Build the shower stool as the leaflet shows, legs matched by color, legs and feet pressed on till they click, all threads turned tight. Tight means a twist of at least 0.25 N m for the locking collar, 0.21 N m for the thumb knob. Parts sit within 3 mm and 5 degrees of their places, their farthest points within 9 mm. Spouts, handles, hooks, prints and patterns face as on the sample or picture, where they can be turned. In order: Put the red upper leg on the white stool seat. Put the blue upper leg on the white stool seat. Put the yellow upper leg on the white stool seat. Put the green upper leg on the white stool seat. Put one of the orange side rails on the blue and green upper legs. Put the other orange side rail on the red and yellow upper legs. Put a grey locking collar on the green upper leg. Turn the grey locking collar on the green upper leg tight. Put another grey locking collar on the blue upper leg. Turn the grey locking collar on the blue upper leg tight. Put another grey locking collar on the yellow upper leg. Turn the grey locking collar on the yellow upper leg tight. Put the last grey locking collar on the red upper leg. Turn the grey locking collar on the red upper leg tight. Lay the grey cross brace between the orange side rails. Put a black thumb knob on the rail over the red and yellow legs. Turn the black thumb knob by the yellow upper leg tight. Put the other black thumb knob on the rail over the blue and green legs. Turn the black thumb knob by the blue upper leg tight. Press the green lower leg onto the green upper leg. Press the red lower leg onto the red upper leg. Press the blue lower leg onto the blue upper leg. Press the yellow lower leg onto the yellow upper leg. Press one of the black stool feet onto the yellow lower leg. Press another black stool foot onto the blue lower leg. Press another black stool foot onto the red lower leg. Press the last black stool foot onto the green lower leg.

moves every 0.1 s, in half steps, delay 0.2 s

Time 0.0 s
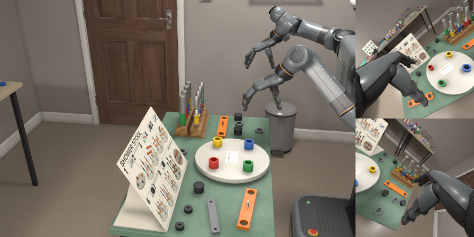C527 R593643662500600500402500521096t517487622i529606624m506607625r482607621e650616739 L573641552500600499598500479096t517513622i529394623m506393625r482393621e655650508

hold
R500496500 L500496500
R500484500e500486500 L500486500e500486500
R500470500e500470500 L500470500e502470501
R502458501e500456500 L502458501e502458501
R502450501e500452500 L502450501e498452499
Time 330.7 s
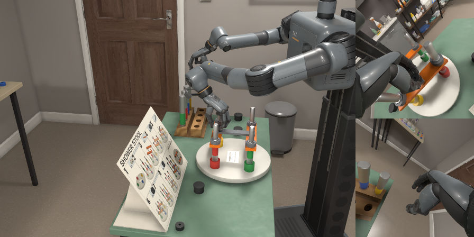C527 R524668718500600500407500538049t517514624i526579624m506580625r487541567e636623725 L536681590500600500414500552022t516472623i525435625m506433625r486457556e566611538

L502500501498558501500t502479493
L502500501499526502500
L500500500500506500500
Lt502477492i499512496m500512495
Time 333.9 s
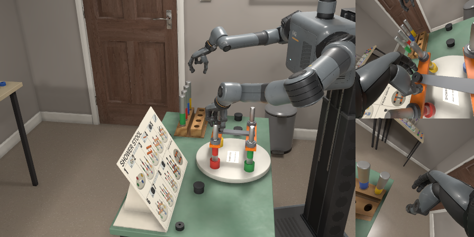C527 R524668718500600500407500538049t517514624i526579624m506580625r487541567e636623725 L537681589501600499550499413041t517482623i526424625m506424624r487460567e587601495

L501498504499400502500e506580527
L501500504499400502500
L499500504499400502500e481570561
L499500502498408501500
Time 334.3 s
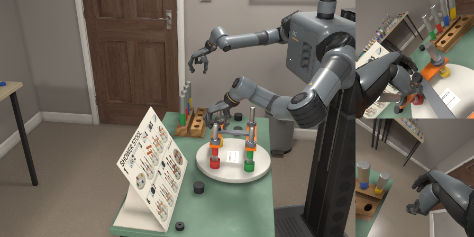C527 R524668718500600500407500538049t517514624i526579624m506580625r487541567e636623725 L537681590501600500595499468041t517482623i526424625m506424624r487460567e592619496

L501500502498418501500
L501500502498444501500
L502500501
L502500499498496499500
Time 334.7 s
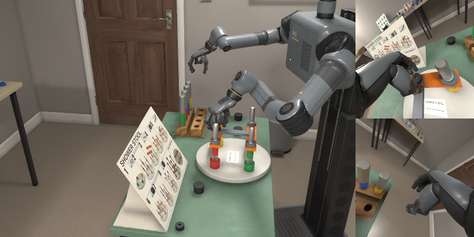C527 R524668718500600500407500538049t517514624i526579624m506580625r487541567e636623725 L537681590500600501595500532041t517482623i526424625m506424624r487460567e589633509

hold
hold
hold
hold
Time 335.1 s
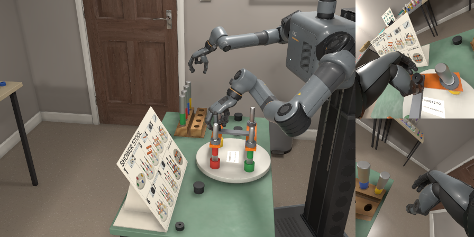C527 R524668718500600500407500538049t517514624i526579624m506580625r487541567e636623725 L537681590500600500593500537041t517482623i526424625m506424624r487460567e588635512

L499500502e507512504
Le518530510
Le522532511
hold
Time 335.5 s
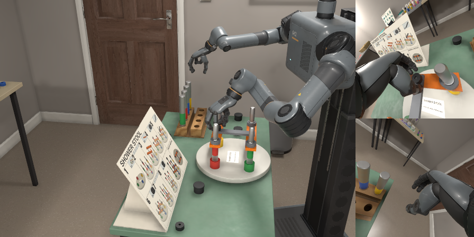C527 R524668718500600500407500538049t517514624i526579624m506580625r487541567e636623725 L537681590500600500593500537041t517482623i526424625m506424624r487460567e589636513

hold
hold
Lt500498500i500503500m500502500
L500500500500504500500t500493500i499508500m500508500
L500500500500510500500t500489500i499512500m500512500
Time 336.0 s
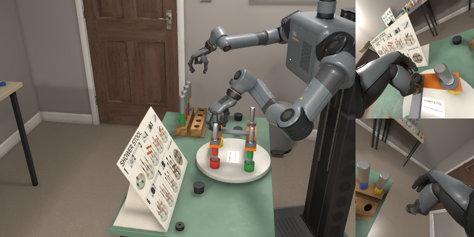C527 R524668718500600500407500538049t517514624i526579624m506580625r487541567e636623725 L537681590500600500593500537041t517482623i526424625m506424624r487460567e592640514

L500500500500516500500t500496500i500502500m500503500
L501500498500522500500t501486497i499507498m500506498r500500498
L502502499500542500500t503471489i499515495m500513494r500500497
L501502498500564500500t504460481i498522492m500519491r500500497
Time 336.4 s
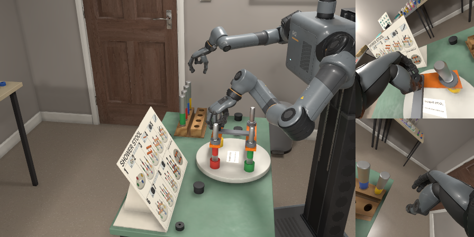C527 R524668718500600500407500538049t517514624i526579624m506580625r487541567e636623725 L537681590500600500596500528026t517475623i525432625m506432625r487460567e592639512

L501502496501582498500r500500497
L499502496501594498500t505460481i498523492m500521491r500500497
L499502496502600499500t505462482i498522492r500500497
L500502494502602499500t505464484i498520493m500520492r500500497
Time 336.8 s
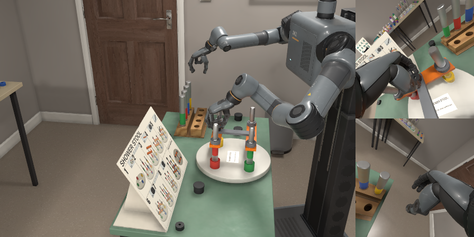C527 R524668718500600500407500538049t517514624i526579624m506580625r487541567e636623725 L537681590500600499597500477021t517471622i525434624m506433624r487459563e595631502

L498502493501602498500t504467486i499518494m500517493
L495504494500602500500t504470488i499516495m500516494r500499497
L494502494501598498500t503473489i499515495m500515494
L492502493501598498500t503474491i499514496m500514495
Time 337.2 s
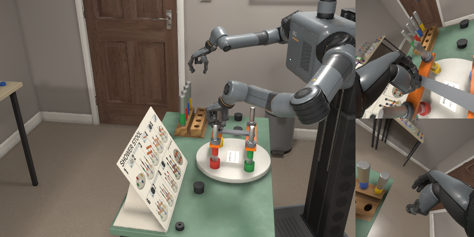C527 R524668718500600500407500538049t517514624i526579624m506580625r487541567e636623725 L537681590500600499554499416021t517471623i525434624m506433624r487459559e593614493

L491502495500602500500t502476491m500513495r500499499
L493502496500606500500t502475491
L492502498501604498500r500499499
L494500500499604498500m500514495
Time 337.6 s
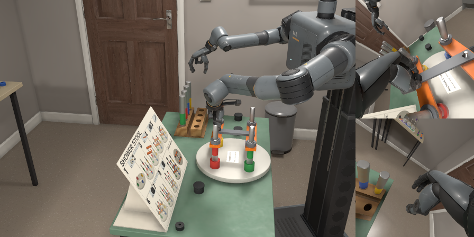C527 R524668718500600500407500538049t517514624i526579624m506580625r487541567e636623725 L537681590499600499482499402021t518471623i525433625m506433624r487458557e582602500

L494502500498602499500t501475491
L494502500498602499500
L496502501498604499500
L496500501498604499500
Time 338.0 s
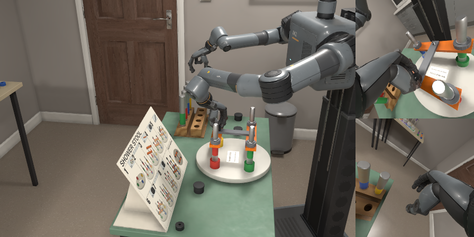C527 R524668718500600500407500538049t517514624i526579624m506580625r487541567e636623725 L537681590499600500419500442021t518471623i525433625m506433624r486457556e573608515

L498500501498602499500
L498502501498604499500
L499502502498602499500
L499500502498602501500
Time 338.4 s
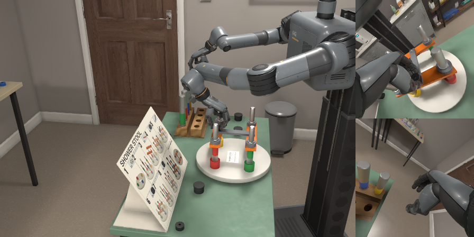C527 R524668718500600500407500538049t517514624i526579624m506580625r487541567e636623725 L536681590500600501401500515021t517471623i525434625m506433624r486457556e567609532

L499502502498602501500
L502502501498594499500t503476492
L502500501498580499500
L502500499500548500500
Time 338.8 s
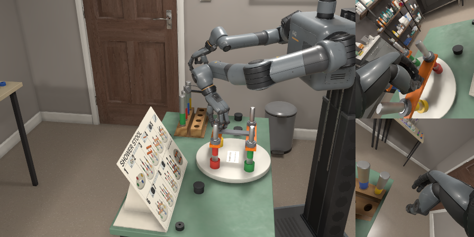C527 R524668718500600500407500538049t517514624i526579624m506580625r487541567e636623725 L536681590500600500438500579021t516472623i525434625m506433624r486457556e565607540

Lt503478493i499511497m500511496
L501502498500502500500t502480494i499510497m500510496
hold
L500500500t502482495i499508497m500508497
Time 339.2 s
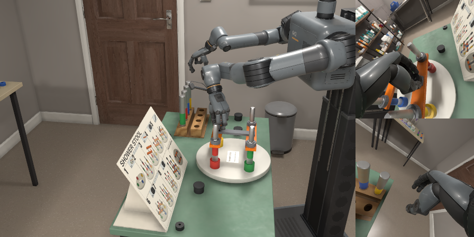C527 R524668718500600500407500538049t517514624i526579624m506580625r487541567e636623725 L536681591500600500464500593022t517473623i525435625m506434624r486457556e564605540

Lt501493498i500503499m500503499
Lt500501500i500499500m500499500e496484505
L501498498i500499500m500499500
L501496498500496500500t500501500i500498500m500498500e496480505
L501498498500472500500t500502500i500498500m500498500e498486508
L498500499500442500500t500504500i500495500m500495500r500500501
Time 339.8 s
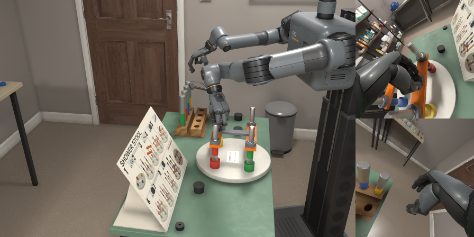C527 R524668718500600500407500538049t517514624i526579624m506580625r487541567e636623725 L536681590500600500463500593026t517475623i525433625m506432624r486457556e564603540

L498500499500418500500t500507500i501492500m500493500r500501505e503514497
L498500499500402500500m500495500
L499500498500394500500t500503500r500501505e507514471
L501500498500394500500i500499500r500501505
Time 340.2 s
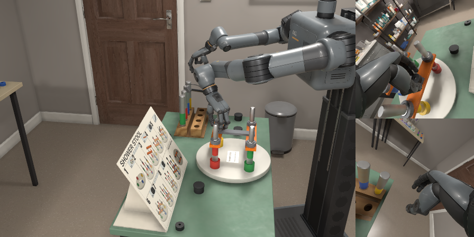C527 R524668718500600500407500538049t517514624i526579624m506580625r487541567e636623725 L536681590500600500431500572035t517479623i526428625m506427624r487458558e564603541

L501500498502394501500r500501505e511508443
L501500496502394501500
L501498496500394500500
L501500498500394500500e533500414
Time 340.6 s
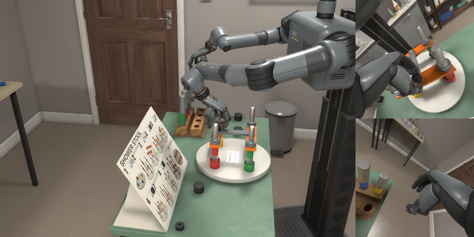C527 R524668718500600500407500538049t517514624i526579624m506580625r487541567e636623725 L536681590500600500400500501041t516482623i526424625m506425625r487459565e566606532

L501500498501394502500
L503500497501394502500e547480408
L505500497502394501500
L502500499501396502500
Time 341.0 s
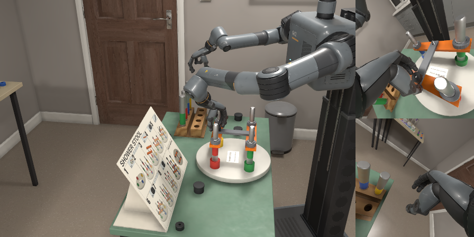C527 R524668718500600500407500538049t517514624i526579624m506580625r487541567e636623725 L536681590500600499430499429041t516482623i526424625m506425625r487459566e573606514

L502500499501408502500
L504498501501422502500
L505498504502430501500e533506466
L509500505502430501500e541546469
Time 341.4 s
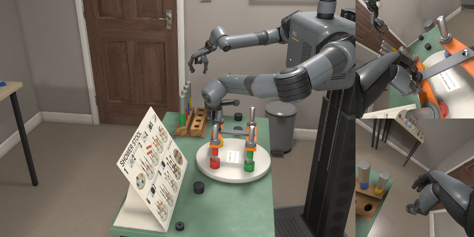C527 R524668718500600500407500538049t517514624i526579624m506580625r487541567e636623725 L536681589501600498499498400041t516482623i526424625m506425625r487459566e582600500

L507500504501430502500e547576475
L505498504499426504500
L503500503499414502500
L501500504499402502500
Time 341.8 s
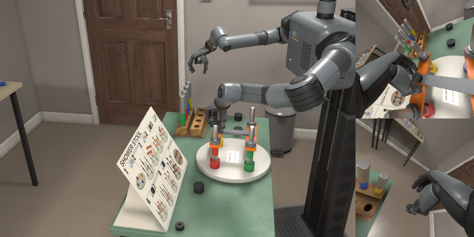C527 R524668718500600500407500538049t517514624i526579624m506580625r487541567e636623725 L537681590501600499550499414041t516482623i526424625m506425625r487459566e590607494

L500498506499396504500e506588542
L501498504499396504500
L501498504499406504500
L499496502497424503500e482550566
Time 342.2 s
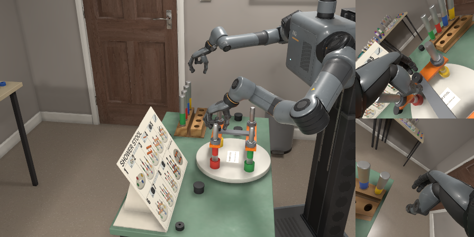C527 R524668718500600500407500538049t517514624i526579624m506580625r487541567e636623725 L537681590501600500594499467041t516482623i526424625m506425625r487459566e595626498

L501498502498456501500
L501498502498484501500
hold
hold
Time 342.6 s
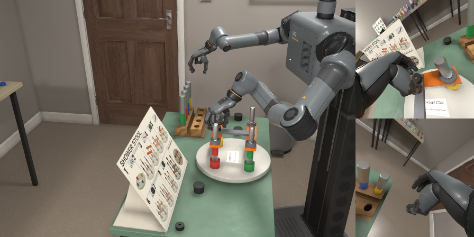C527 R524668718500600500407500538049t517514624i526579624m506580625r487541567e636623725 L537681590500600501598500522041t516482623i526424625m506425625r487459566e592637509

L500500500500502500500t500497500i500502500m500503500
L502502501500506500500t500492500i499508500m500508500
L502502501500510500500t500488500i499512500m500512500
L502502499500516500500t501496500i500502500m500502500
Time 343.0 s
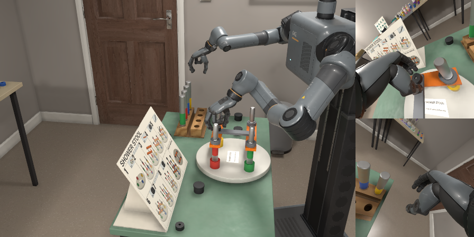C527 R524668718500600500407500538049t517514624i526579624m506580625r487541567e636623725 L537681590500600500597500523040t516481623i526425625m506425625r487459566e592637510

L501500498500524500500t502484496i500506498m500507497r500500498
L502502499501540498500t503469488i499515495m500514493r500500497
L500500500501558498500t505461481i498521492m500519491
L501500498500576500500r500500497
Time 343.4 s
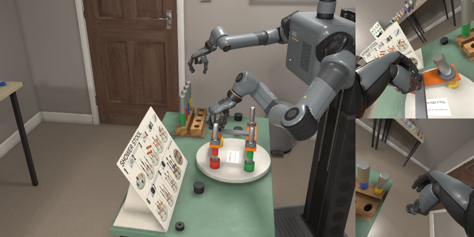C527 R524668718500600500407500538049t517514624i526579624m506580625r487541567e636623725 L537681590500600500599500511025t517473623i526431625m506432624r487459566e593636507

L501500498500588500500t505461481i498523492m500521491r500500497
L499500498501592498500
L499502498502592499500t505462482r500500497
L499502498502590499500t506464483i498521493m500520492
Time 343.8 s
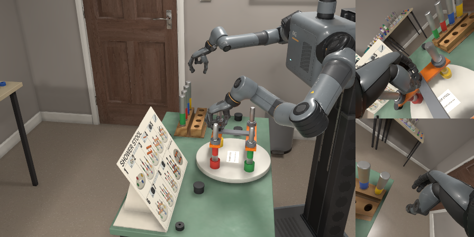C527 R524668718500600500407500538049t517514624i526579624m506580625r487541567e636623725 L537682590500600499591500458021t516470623i525432624m506433624r487459562e596626497

L497502497501590498500t506467485i498519494m500518493r500499497
L495502496498590499500t505469487i499518494m500517493
L495502496498590499500t505471488i499517495m500516494r500499498
L494502498499592498500t504472489m500515494r500499499
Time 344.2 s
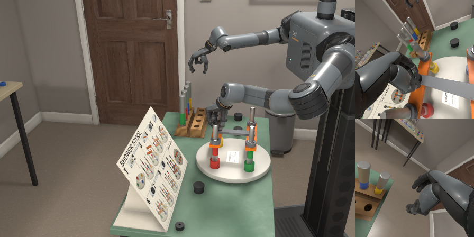C527 R524668718500600500407500538049t517514624i526579624m506580625r487541567e636623725 L537682590500600500543500410021t516471623i525432624m506433624r487459559e590608494

L496502499499594498500t503473489i499517495m500514494r500499499
L496502499501594498500t502474490m500513495
L498504499499594498500i499517495
L498504501499594498500
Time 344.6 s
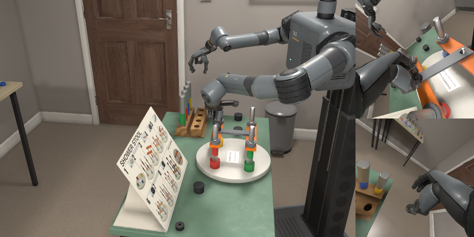C527 R524668718500600500408500538049t517514624i526579624m506580625r487541567e636623725 L537682590499600499476499403021t518471623i525432624m506434624r486458557e580603502

L498502501498594499500t502473489m500514494
L500502500498594499500
L500502500496592499500t502472489i499518495
L500500500496570499500
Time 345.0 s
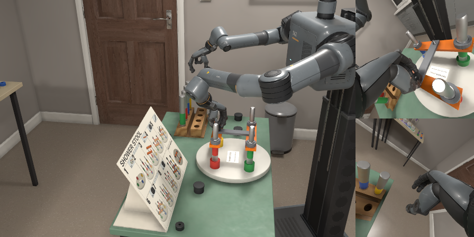C527 R524668718500600500407500538049t517514624i526579624m506580625r487541567e636623725 L536682590499600501419500441021t518471623i525432624m506434624r486457556e572608517

L500502500496546499500
L501502498498536499500
L501500498498534499500
L499500498498534501500
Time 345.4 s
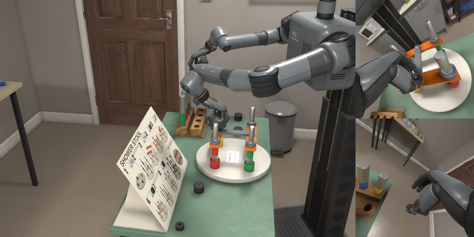C527 R524668718500600500407500538049t517514624i526579624m506580625r487541567e636623725 L536682590500600500401500490021t518471623i525431625m506434624r486457556e567609529

L499502498498532501500
L499502498500524500500t499472489
L499500496500518500500
L499500496499514502500t497473489m500513495
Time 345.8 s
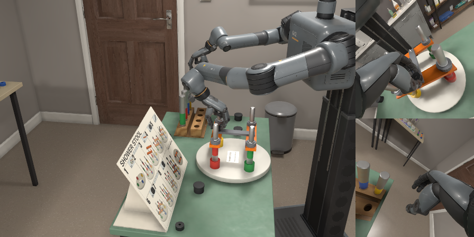C527 R524668718500600500407500538049t517514624i526579624m506580625r487541567e636623725 L536682591500600500401500514021t520471623i526431625m506434624r486457556e566609534

L499502498498512501500
L499502496498512499500
L499502496500512500500
L498500499500500500500
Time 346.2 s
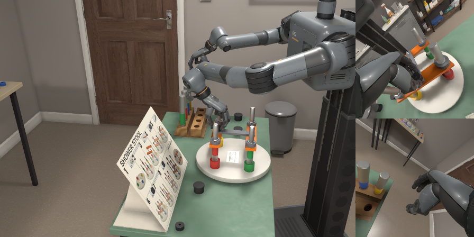C527 R524668718500600500407500538049t517514624i526579624m506580625r487541567e636623725 L536682591500600500403500524021t520471623i526431625m506434624r486457556e566609536

Lt496473489m500512495
L501500498
hold
hold
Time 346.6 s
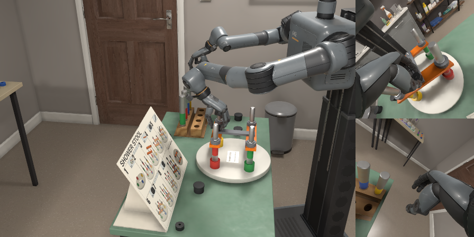C527 R524668718500600500407500538049t517514624i526579624m506580625r487541567e636623725 L536682591501600500403501525021t519471623i525431625m506434624r486457556e566609536

Lt497477492i499515496m500511496
L501498498t498490497i500506498m500505498
Lt500501500i500499500m500499500
L500498500
L500496500t500501500i500498500m500498500
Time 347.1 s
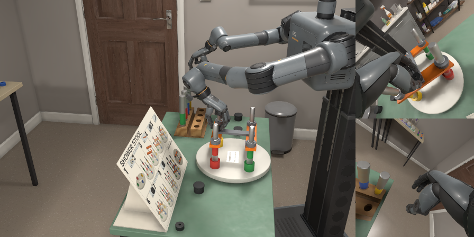C527 R524668718500600500407500538049t517514624i526579624m506580625r487541567e636623725 L536682591501600500403501525023t519472623i526431625m506434624r486457556e566609536

L499492498t500501500i500498500m500498500
L501476498500500500500t500504500i500496500m500495500r500500501
L500454500500498500500t499511500i501492500m500489500r500501505e494462492
L501426498500494500500t498511500r500503506e492438485
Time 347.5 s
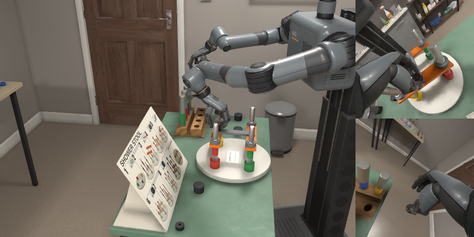C527 R524668718500600500407500538049t517514624i526579624m506580625r487541567e636623725 L536680591500600500403500525028t520474623i526428625m506431625r486457556e566609536

L499406498500486500500i500497500m500495500r500502507e497438476
L499406496500476500500t498503500m500499500r500501505e503454470
L497414491501466498500e506462468
L496430486501462498500r500500502e508470467
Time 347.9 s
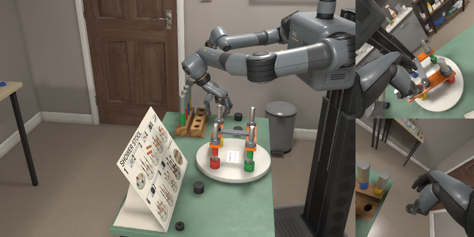C527 R524668718500600500407500538049t517514624i526579624m506580625r487541567e636623725 L536663590500600500402500518047t518485623i526421625m506421625r487460564e565598532

L494444486500462500500e508472467
L494452486500462500500
L495454484501462498500
L492458479501462498500
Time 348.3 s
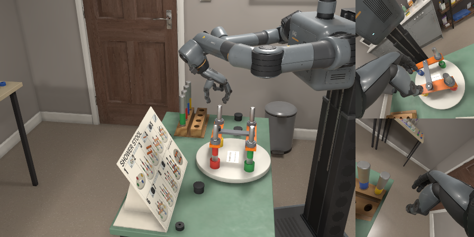C527 R524668718500600500407500538049t517514624i526579624m506580625r487541567e636623725 L535649587500600500400500490047t517485623i526421625m506421625r487460566e566591525

L489462474500462500500
L488468469500462500500
L486472464502462501500
L485480460500462500500
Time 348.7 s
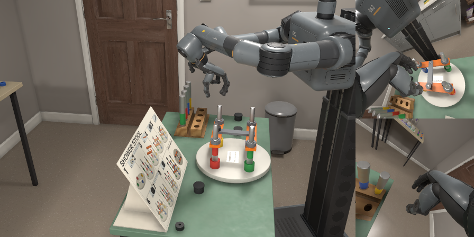C527 R524668718500600500407500538049t517514624i526579624m506580625r487541567e636623725 L533640582500600500407500462047t517485623i526421625m506421625r487460566e570587517

L484488457500462500500
L482496457500462500500
L482502455500462500500
L484508455500462500500
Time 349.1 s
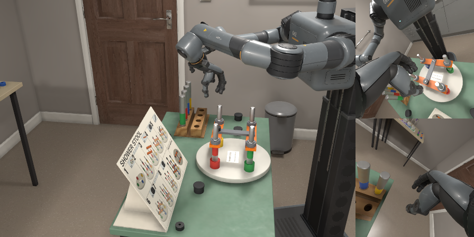C527 R524668718500600500407500538049t517514624i526579624m506580625r487541567e636623725 L530636574500600500422500437047t517485623i526421625m506421625r487460566e575585508

L484514457500462500500
L484518457500464500500
L485518460502464501500
L485520460500462500500
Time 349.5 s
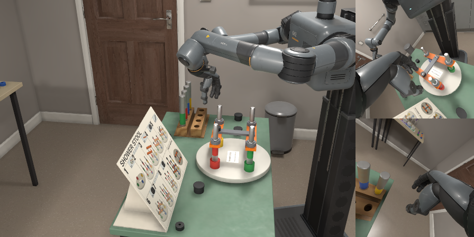C527 R524668718500600500407500538049t517514624i526579624m506580625r487541567e636623725 L526638564500600500444500417047t517485623i526421625m506421625r487460566e582585500

L485520460500462500500e529498473
L485520460499462502500e528494475
L485520460499462502500e530496476
L485522460500464500500e527500479
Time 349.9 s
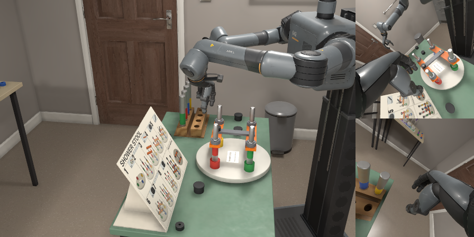C527 R524668718500600500407500538049t517514624i526579624m506580625r487541567e636623725 L523643555500600500469500405047t517485623i526421625m506421625r487460566e588586493

L484522457500462500500
L483520459500462500500
L485520460500462500500
L485520460499462502500
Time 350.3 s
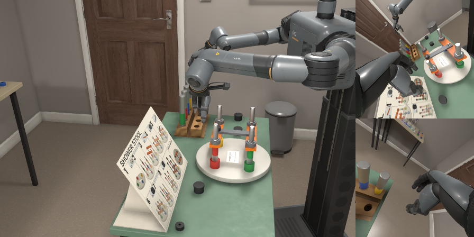C527 R524668718500600500407500538049t517514624i526579624m506580625r487541567e636623725 L519647547500600500498500400047t517485623i526421625m506421625r487460566e594586489

L485520460499462502500
L485520460500464500500
L485520460502464501500
L485522460499462502500e522492490
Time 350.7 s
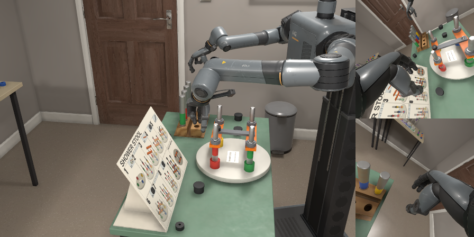C527 R524668718500600500407500538049t517514624i526579624m506580625r487541567e636623725 L516652538500600500526500404047t517485623i526421625m506421625r487460566e600586485

L485522460499462502500e519492491
L485518460500462500500e517494493
L485520460500462500500e514494494
L485520460499462502500
